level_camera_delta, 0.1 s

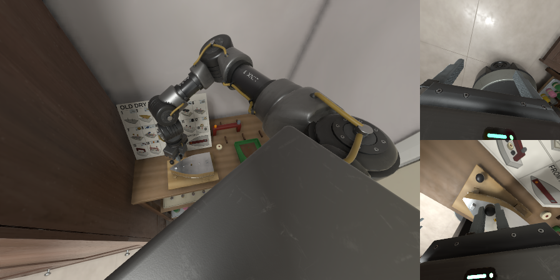R -142 618 338, 0 100 0, 44 0 90, 22. L -278 1038 -446, 0 100 0, -32 0 95, 110. Base. Head -40 55. Camera 1526, 0 82 57, 100 0 0

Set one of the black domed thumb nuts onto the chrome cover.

R504495493500449500495 L500500500 B500500500
